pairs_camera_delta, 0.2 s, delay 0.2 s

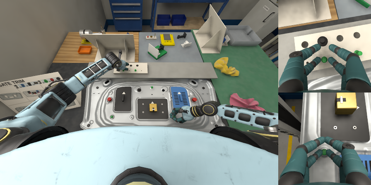R 229 158 617, -53 37 76, 0 -90 44, 0, tips 19 -5 130, 19 6 130, -19 10 131, -19 -12 131. L -127 -207 747, 11 -10 99, 98 18 -9, 18, tips 18 17 131, 19 -17 131, -19 -17 131, -19 17 131. Base. Head 0 64. Camera 634, 0 -43 -90

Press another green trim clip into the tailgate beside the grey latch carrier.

R: position x=+0 y=+3 z=+7 rotation rx=+0.1 ry=+0.1 rz=+0.0 thumb thumb_x=+0 thumb_y=+6 thumb_z=-3 index index_x=+0 index_y=-10 index_z=-5 middle middle_x=+0 middle_y=-14 middle_z=-7 ring ring_x=+0 ring_y=+14 ring_z=-6 | L: position x=+0 y=+2 z=+4 rotation rx=+0.1 ry=+0.0 rz=+0.0 grip=+1 thumb thumb_x=+0 thumb_y=+1 thumb_z=+1 index index_x=+0 index_y=+0 index_z=+0 middle middle_x=+0 middle_y=-1 middle_z=+0 ring ring_x=+0 ring_y=+1 ring_z=+0 | base forward=+0 left=+0 turn_left=+0.0
